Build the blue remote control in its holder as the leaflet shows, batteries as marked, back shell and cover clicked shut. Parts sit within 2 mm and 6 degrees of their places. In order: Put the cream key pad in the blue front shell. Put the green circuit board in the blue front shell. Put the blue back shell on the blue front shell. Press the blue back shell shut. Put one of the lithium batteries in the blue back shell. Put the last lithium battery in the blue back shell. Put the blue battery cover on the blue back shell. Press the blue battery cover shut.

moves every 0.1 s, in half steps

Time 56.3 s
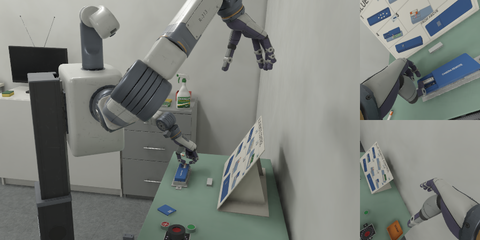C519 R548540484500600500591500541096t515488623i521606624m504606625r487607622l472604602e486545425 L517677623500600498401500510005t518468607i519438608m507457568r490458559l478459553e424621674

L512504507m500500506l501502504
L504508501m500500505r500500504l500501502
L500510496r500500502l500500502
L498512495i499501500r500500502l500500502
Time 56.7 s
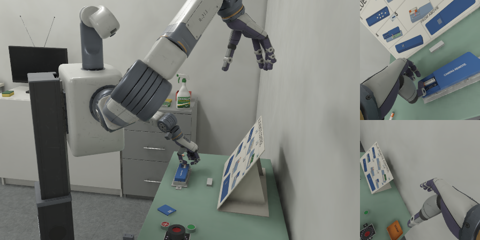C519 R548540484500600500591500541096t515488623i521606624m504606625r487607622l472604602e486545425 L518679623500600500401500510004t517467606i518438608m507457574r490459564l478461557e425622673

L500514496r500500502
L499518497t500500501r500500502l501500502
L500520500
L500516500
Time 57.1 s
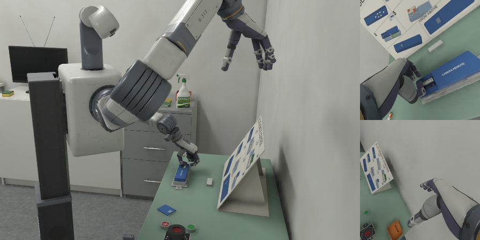C519 R547540484500600500591500541096t515488623i521606624m504606625r487607622l472604602e486545425 L518680623501600500401501510003t517466604i518439608m507457574r490460566l479461559e425623672

Lt501501503
Lt501502504
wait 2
L500502500t502505505i500498500
L500490504t502507505i500496500
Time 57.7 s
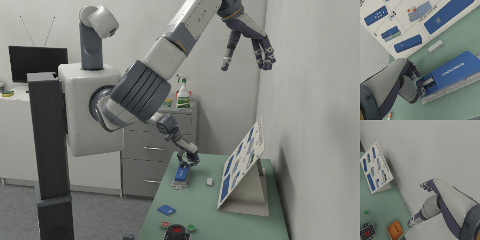C519 R547540484500600500591500541096t515488623i521606624m504606625r487607622l472604602e486545425 L518680623500600500401500510003t517466605i518439608m507457574r490460566l479461559e425623672

L497472520500490500500t502509505
L490460541500478500500
L483468571500464500500t499500498e469472520
L480486597500452500500t499497497
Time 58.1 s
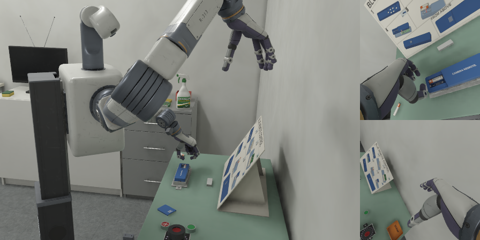C519 R548540484500600500591500541096t515488623i521606624m504606625r487607622l472604602e486545425 L516674631500600500400500496013t519474610i518435608m507457574r490460566l479461559e421619675

L477502614500444500500t499497497
L478512618500442500500
L478518612500446500500
L479518603502450501500
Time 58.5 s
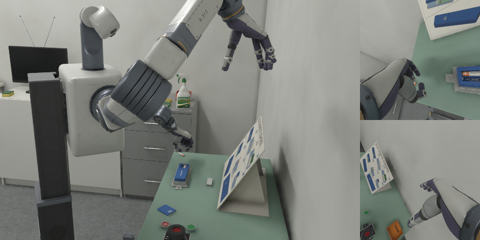C519 R548540484500600500591500541096t515488623i521606624m504606625r487607622l472604602e486545425 L511675654500600499410500457010t518471607i518435608m507457574r490460566l479461559e413616677

L481518587502460501500
L485518567502472501500e488492504
L491514546500484500500
L496510526500492500500
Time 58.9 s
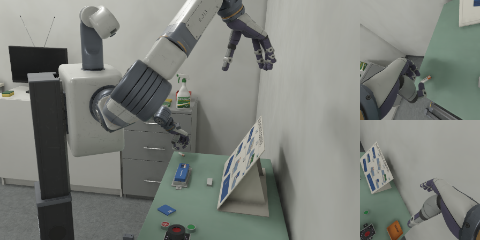C519 R548540484500600500591500541096t515488623i521606624m504606625r487607622l472604602e486545425 L508679669500600500422500438010t518471607i518435608m507457574r490460566l479461559e410615678

L498506512
hold
L500500500
hold
L503502499
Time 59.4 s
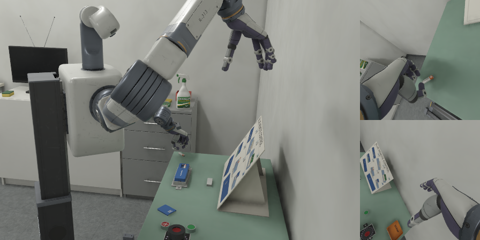C519 R548540484500600500591500541096t515488623i521606624m504606625r487607622l472604602e486545425 L508680671500600500422500437010t518471607i518435608m507457574r490460566l479461559e409615678

L507514494
L513526490
L510530491500498500500
L506526496
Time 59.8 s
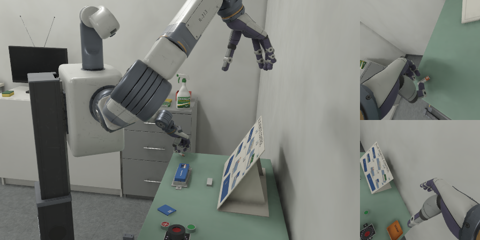C519 R548540484500600500591500541096t515488623i521606624m504606625r487607622l472604602e486545425 L510684670500600500423500437010t518471607i518435608m507457574r490460566l479461559e412618676

L503522499
L500516500
L499510502
L500506500
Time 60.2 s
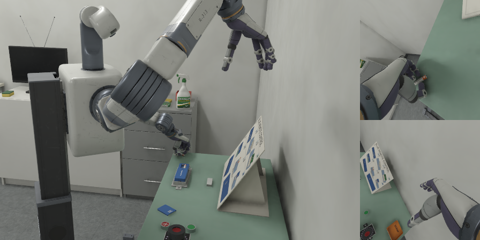C519 R548540484500600500591500541096t515488623i521606624m504606625r487607622l472604602e486545425 L510687670500600500423500436010t518471607i518435608m507457574r490460566l479461559e412619675

hold
hold
Lt500496500i500505500
hold
Li500505500
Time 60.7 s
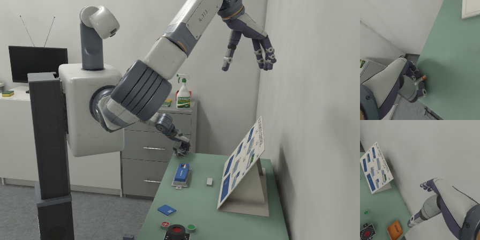C519 R548540484500600500591500541096t515488623i521606624m504606625r487607622l472604602e486545425 L510688669500600500423500436006t518468607i518439608m507457574r490460566l479461559e412620675

Lt500498500i501505500
Lt500498500i501505500
Lt500498500i501505500
Lt500497500i500503500
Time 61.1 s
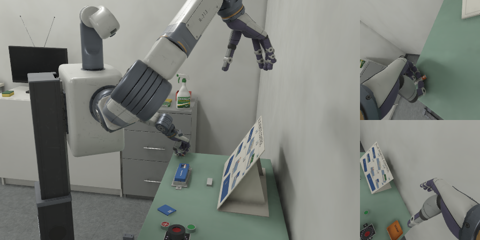C519 R548540484500600500591500541096t515488623i521606624m504606625r487607622l472604602e486545425 L510688669500600500423500436001t518466607i519444608m507457574r490460566l479461559e412620675

Lt500499499i500502499
Lt500498497i500503497m500500497r500500497l500500498
hold
Lt501495498i501504498m500500497r500500497l501500497
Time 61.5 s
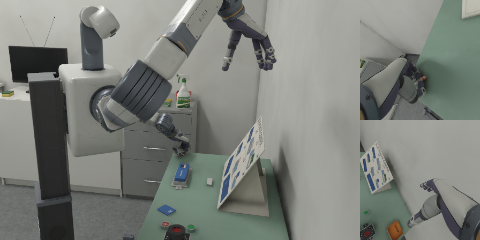C519 R548540484500600500591500541096t515488623i521606624m504606625r487607622l472604602e486545425 L510688669500600500423500436000t517466606i519445607m507457572r490460565l479461558e412620675

L500496500m500500497r500500497
L500490500t500496499m500500497r500500497l501499498
L500484500m500500497r500500497l500500498
L500480500m500500497r500500497l500500498
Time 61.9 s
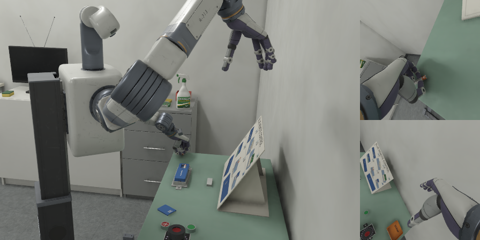C519 R548540484500600500591500541096t515488623i521606624m504606625r487607622l472604602e486545425 L510686669500600500423500436000t518465606i519445608m507457568r490460561l479460555e412619676

L500476500
L500476500m500499498r500499498l500499498
L500484500
hold
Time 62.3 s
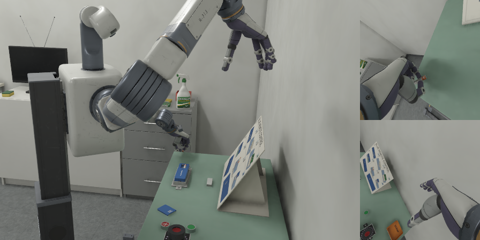C519 R548540484500600500591500541096t515488623i521606624m504606625r487607622l472604602e486545425 L510682669500600500423500436000t517465606i519445608m507456565r490459558l479460553e411617677

Lm500500499r499499499l500499499
hold
L501500498
L502494490500502500500
L500486477500506500500
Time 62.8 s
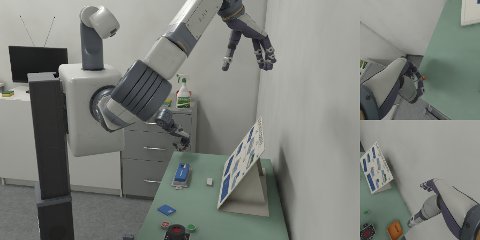C519 R548540484500600500591500541096t515488623i521606624m504606625r487607622l472604602e486545425 L510681669500600500423500437000t517465606i519445608m507456565r490458557l478459552e412617677

L501476453500514500500
L501472430500524500500e505492504
L502472406500538500500
L503472392500548500500
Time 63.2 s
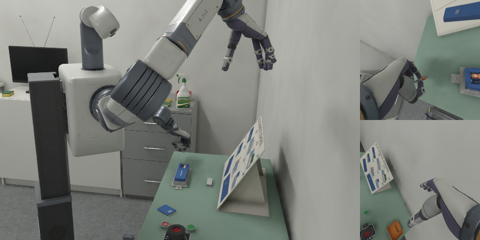C519 R548540484500600500591500541096t515488623i521606624m504606625r487607622l472604602e486545425 L510676655500600500413500451000t517465606i519445608m507456564r490458557l478459552e413616677

L503478381498554499500
L503484381498556499500
L503494392500554500500
L503504405499548502500
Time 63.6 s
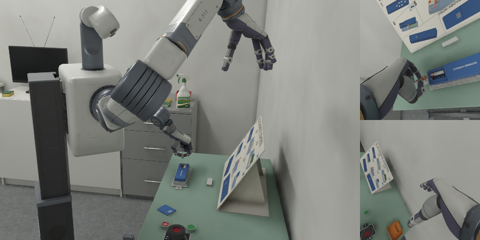C519 R548540484500600500591500541096t515488623i521606624m504606625r487607622l472604602e486545425 L511672628500600500400500492000t517465606i519445608m507456564r490458557l478459552e418619676

L501516430497536501500e526510493
L502524456498522499500
L500524478498512499500
L499522491
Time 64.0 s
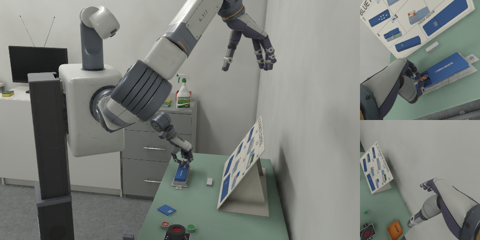C519 R548540484500600500591500541096t515488623i521606624m504606625r487607622l472604602e486545425 L511677620500600499400500508000t517465606i519445608m507456564r490458557l478459552e422621674

hold
hold
hold
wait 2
L499504502500498500500
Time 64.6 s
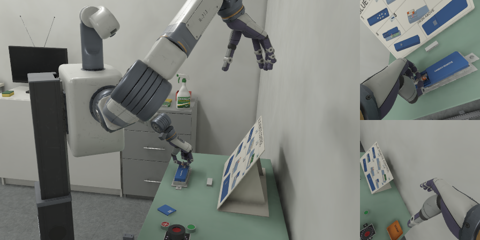C519 R548540484500600500591500541096t515488623i521606624m504606625r487607622l472604602e486545425 L511678620500600499400500507000t517465606i519445608m507456564r490458557l478459552e421622674

L499508502
L500510500t501496498r500499500
Lt501497499i500503499
L498504499t500499500i500501500r500500499
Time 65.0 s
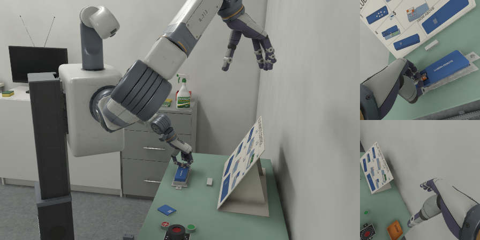C519 R548540484500600500591500541096t515488623i521606624m504606625r487607622l472604602e486545425 L511679620500600499400500507000t518465606i519445608m507456564r490458557l478459552e421623673

Lt500501500i500499500r500501500
Lt500503500i500497500
L500502500t500503500i500497500
Lt500503500
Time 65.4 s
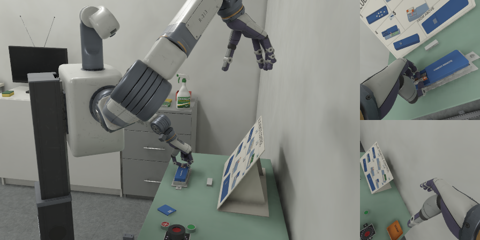C519 R548540484500600500591500541096t515488623i521606624m504606625r487607622l472604602e486545425 L511679620500600499400500507004t517468606i519442607m507456564r490459557l478459552e421623673

Li500498500
hold
Li500498500
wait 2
L498492499
L496486500i500501500
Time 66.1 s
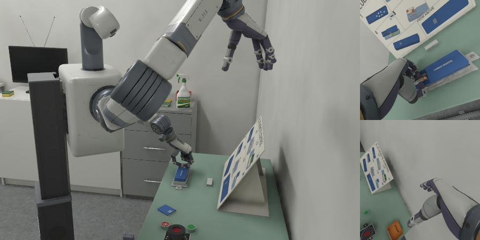C519 R548540484500600500591500541096t515488623i521606624m504606625r487607622l472604602e486545425 L511679620500600499400500507006t517469606i519440607m507456564r490459557l478459552e421622673

L489488502t500498500i500499500m500501503r500500502l500501502
L481496504503500499500i499499500m500501506r500502503l501502503
L484502502m499501507r500501506l500501505
L491506501m499500506l500501504
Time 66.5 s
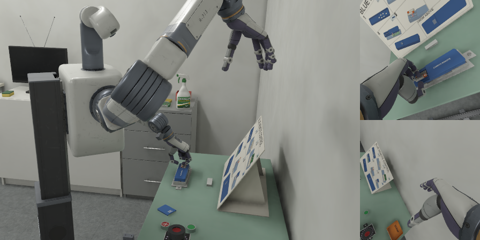C519 R548540484500600500591500541096t515488623i521606624m504606625r487607622l472604602e486545425 L508678620500600500400500507004t517468606i518439607m507457569r490460560l479461554e419621674

L497510501m500500502r500500504l500501503
L500514500m500500502l501500502
L500518500i500499501m500499502r500500502l501500502
L497522501
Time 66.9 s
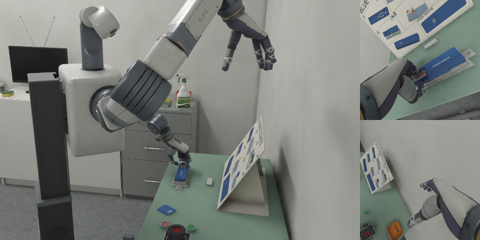C519 R548540484500600500591500541096t515488623i521606624m504606625r487607622l472604602e486545425 L508679620501600500400501507003t517467606i518440605m506457573r490460565l479461558e418622674

L496528500i499498503l500500501
L496532500i499497505
Li499496506
L494524500i498495507
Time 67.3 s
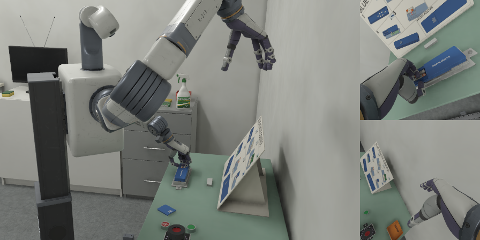C519 R547540483500600500591500541096t515488623i521606624m504606625r487607622l472604602e486545425 L508681621503600500400503507003t517467606i519442604m506456574r490460566l479461559e418623673

Li498494508
hold
L494522500t500502500i498491509
L494510500i497490509
L494496498502502507500t500506500i497483509
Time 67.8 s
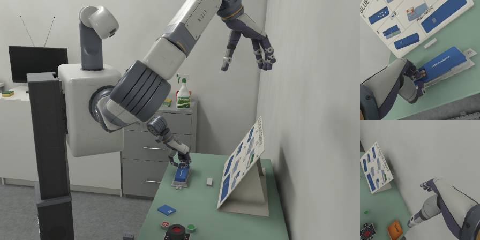C519 R547540483500600500591500541096t515488623i521606624m504606625r487607622l472604602e486545425 L508680620502600500400502507005t517469606i518441606m506456574r490460566l479461559e418622674

L494480483500514504500t498516502i495468506
L494470466501532503500t498517504i495464504
L493472441502552501500i497478500
L489482423500568500500i501503499e541478505
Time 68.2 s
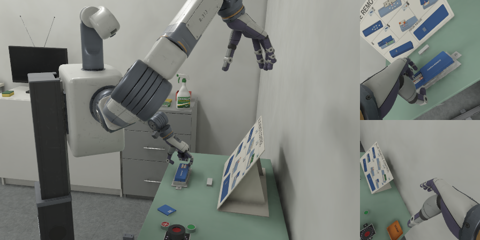C519 R548540484500600500591500541096t515488623i521606624m504606625r487607622l472604602e486545425 L507675614500600501404500528039t516485610i513405613m506456574r490460566l479461559e421620675

L487492411500574500500i502513499
L490496410498576499500i502512499
L488502410497578501500
L487502411499578502500
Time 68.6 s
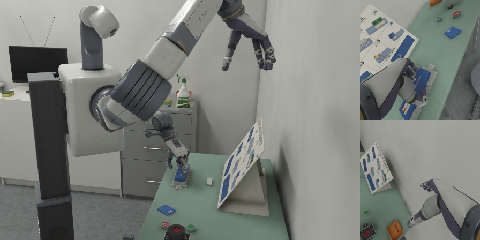C519 R548540484500600500591500541096t515488623i521606624m504606625r487607622l472604602e486545425 L504674595501600500432500574034t515487610i515418612m506456574r490460566l479461559e433617674

L488504410500578500500
L488506410498576499500
L487508407498578499500
L487508407498578499500
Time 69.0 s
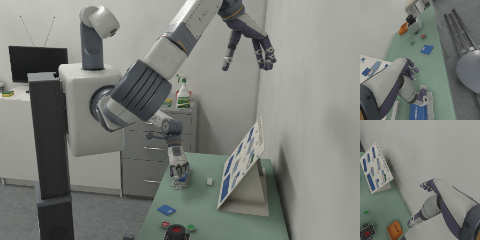C519 R548540484500600500591500541096t515488623i521606624m504606625r487607622l472604602e486545425 L501675576500600499482501598034t515487610i515419612m506456574r490460566l479461559e451618666

L487508405499578502500
L488510403499576502500
L486512402498576499500
L485512406498572499500
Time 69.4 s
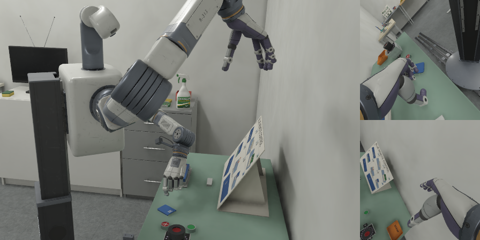C519 R548540484500600500591500541096t515488623i521606624m504606625r487607622l472604602e486545425 L499677558499600499530501595034t515487610i515419612m506456574r490460566l479461559e470621647

L488512416500560500500
L490510432500544500500
L494510455500526500500e528500444
L496506471498514499500e517498466
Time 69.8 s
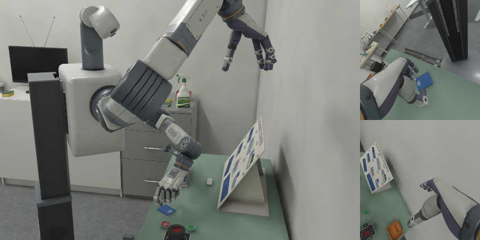C519 R548540483500600500591500541096t515488623i521606624m504606625r487607622l472604602e486545425 L496679542499600499565502576034t515487610i515419612m506456574r490460566l479461559e480623629

L499504487
hold
L500500500500500500500
hold
L500502500
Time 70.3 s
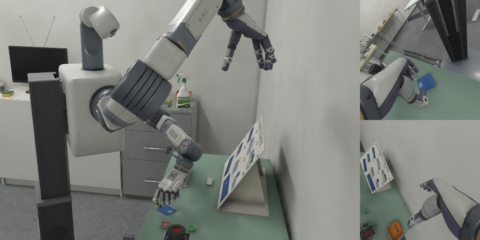C519 R548540484500600500591500541096t515488623i521606624m504606625r487607622l472604602e486545425 L496680539499600499568502573034t515487610i515419612m506456574r490460566l479461559e481623628

L499514502
L499526504
L500528504
L501526503t500499498i500502498
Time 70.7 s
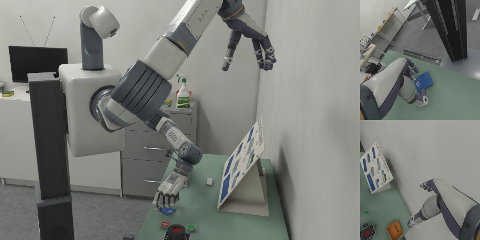C519 R548540484500600500591500541096t515488623i521606624m504606625r487607622l472604602e486545425 L496683540499600499568502573034t515487610i515419612m506456574r490460566l479461559e480624627

L500520500t500498500i500503499m500500499r500500499l500500499
L498514499t501498497i501503496m500501500r500500501l501500500
L500510500t500498500i500502499m500500499r500500499
L500510500t500496499i500504499m500500497r500500497l501499498
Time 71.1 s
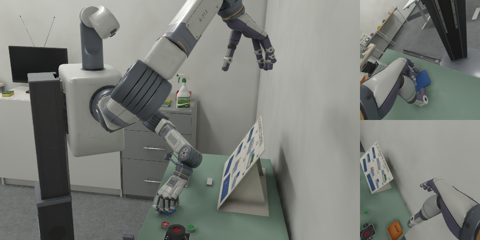C519 R548540484500600500591500541096t515488623i521606624m504606625r487607622l472604602e486545425 L496687540499600499568502573030t516485608i516422609m506457574r490460566l479461559e479626627

L500506500t500496500i500503499m500500497r500500497l500500497
Lm500500497r500500497
Lt501496499i501503498m500500497r500500497l500500498
Lt501495499i501504499m500500497l501499498
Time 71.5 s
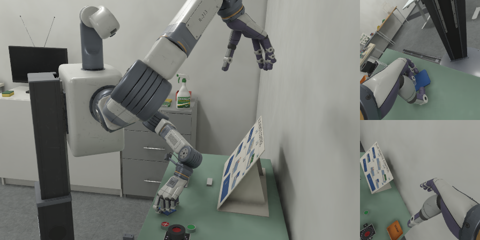C519 R548540484500600500591500541096t515488623i521606624m504606625r487607622l472604602e486545425 L496688540499600499568501573026t516482607i516425607m506456569r490460561l479461556e479626627

Lm500500497r500500497l501499498
L498500499m500500497r500499497l500499498
L498494499m500500497
L500488500m500499498l500499498
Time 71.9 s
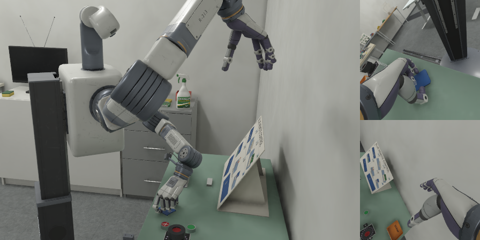C519 R548540484500600500591500541096t515488623i521606624m504606625r487607622l472604602e486545425 L496687540499600499568502573025t516481607i517425608m506456566r490459558l479460553e479626627

L502480501i500504499m500499498r500499499
L500476500
L500476500
L500484500
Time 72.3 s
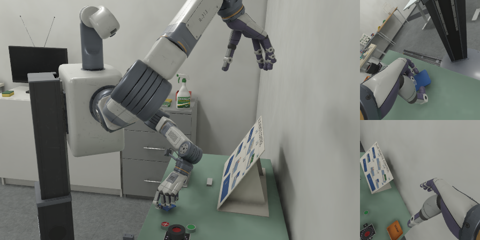C519 R548540484500600500591500541096t515488623i521606624m504606625r487607622l472604602e486545425 L496682540499600499568502573026t516481607i516425608m506455564r490458558l479459552e480624628

hold
hold
hold
L502494511500502500500
L506486528500504500500
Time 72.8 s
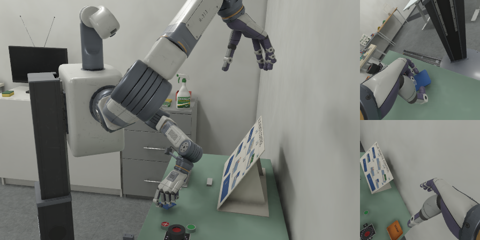C519 R548540484500600500591500541096t515488623i521606624m504606625r487607622l472604602e486545425 L496682540499600499568502573026t516481607i516425608m506455564r490458558l479459552e480624628

L511478554502512501500
L516476579501520503500
L522474603501530503500e498462549
L524476616503536503500
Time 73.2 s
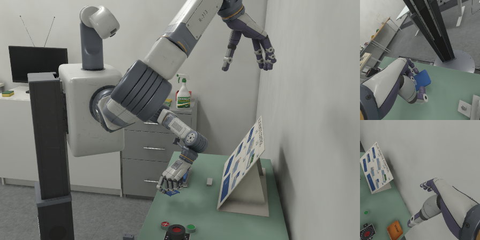C519 R548540484500600500591500541096t515488623i521606624m504606625r487607622l472604602e486545425 L500676559498600500580502560026t516481607i516425608m506455564r490458558l479459552e479619636

L525478623504542501500
L526482622504544501500
L526484622504546501500
L527488624504546501500e498460532
